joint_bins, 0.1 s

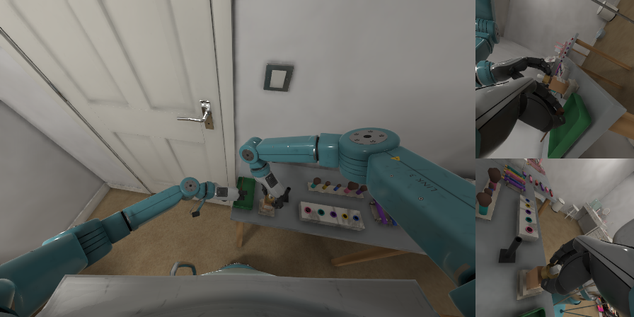R joints 77 9 -109 70 95 -98 -156, 385 -123 108, 0 -1 -100, -76 -65 0, 36, tips 15 22 124, 21 73 126, 4 72 125. L joints 31 26 -61 79 105 -33 -103, 412 -3 55, 33 -43 -84, 16 90 -40, 9, tips 15 -32 124, 21 -57 125, 4 -57 125. Torso joints 387. Base. Camera 119 1 677, 63 1 -78, 1 -100 0

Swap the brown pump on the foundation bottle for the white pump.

128 128 128 128 128 128 128 75 128 131 128 128 124 128 128 124 128 128 128 128 128 128 128 128 0 128 128 128 128 128 128 128 128 128 128 128 128 128
